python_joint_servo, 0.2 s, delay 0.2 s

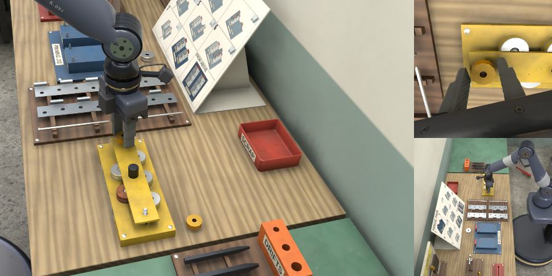R joints 13 41 87 0 52 -31, 511 -101 62, 0 0 -100, 31 -95 0, 37. Torso joints 464. Base. Camera 367 -879 719, 30 71 -64, 95 -31 10
arm.servo_j([0.221, 0.708, 1.521, 0.000, 0.913, -0.541])
arm.gripper.move(0.037)
torso.move(0.464)
base.move(0.000, 0.000, 0.000)

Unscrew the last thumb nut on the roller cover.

arm.servo_j([0.221, 0.709, 1.520, 0.000, 0.914, 0.430])
